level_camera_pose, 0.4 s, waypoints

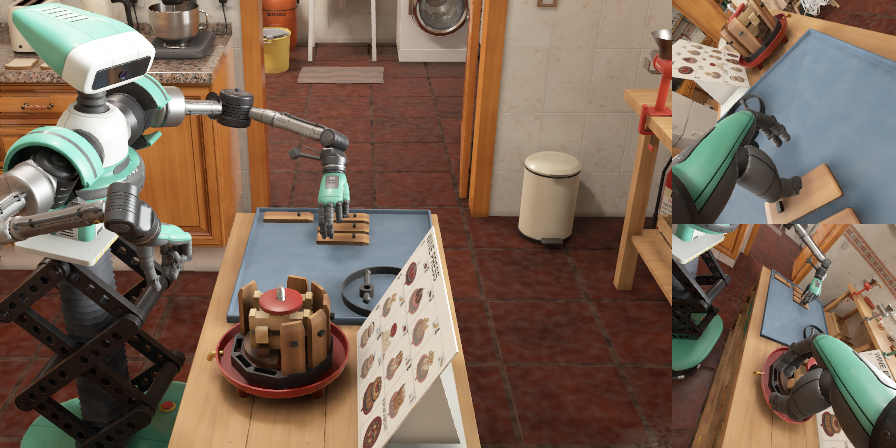R -311 756 1253, 1 100 2, 34 -3 94, 30, tips 15 24 124, 24 69 126, 6 69 126, -10 40 66, -21 39 60. L -22 964 1836, 4 100 -3, 8 3 100, 51, tips 15 -14 124, 24 -79 125, 6 -79 125, -10 -41 66, -22 -39 59. Base. Camera 1030, 0 46 89, 100 0 0
R422689563501600502534497594030t500500500i500500500m500500500r500500500l500500500 L494741709504600497508503600051t500500500i500500500m500500500r500500500l500500500 B500500500

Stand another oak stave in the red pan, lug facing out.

L499746719500600498506502600051t500501500m500499500
